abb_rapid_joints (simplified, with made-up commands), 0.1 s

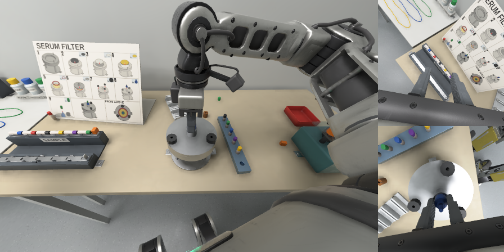R joints 99 42 -82 122 -76 98 -162, 339 -127 140, -1 0 -100, -90 43 1, 24. L joints 116 63 -76 109 -97 102 -117, 460 312 315, 56 12 -82, 32 -94 8, 40. Torso joints 310. Base. Head -22 46. Camera 115 -30 384, 65 -26 -72, -37 -93 0
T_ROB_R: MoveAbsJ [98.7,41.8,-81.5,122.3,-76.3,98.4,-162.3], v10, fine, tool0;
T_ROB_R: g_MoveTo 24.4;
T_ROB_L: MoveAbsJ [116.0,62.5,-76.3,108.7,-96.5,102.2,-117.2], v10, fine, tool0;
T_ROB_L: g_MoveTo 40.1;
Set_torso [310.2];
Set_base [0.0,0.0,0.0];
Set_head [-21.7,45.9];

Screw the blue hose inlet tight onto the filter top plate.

T_ROB_R: MoveAbsJ [100.5,42.1,-83.7,122.4,-75.7,96.8,-136.3], v100, fine, tool0;
T_ROB_R: g_MoveTo 0.0;
T_ROB_L: MoveAbsJ [116.0,62.5,-76.4,108.7,-96.6,102.1,-117.2], v10, fine, tool0;
Set_base [-0.1,0.0,0.0];
Set_head [-21.6,45.8];
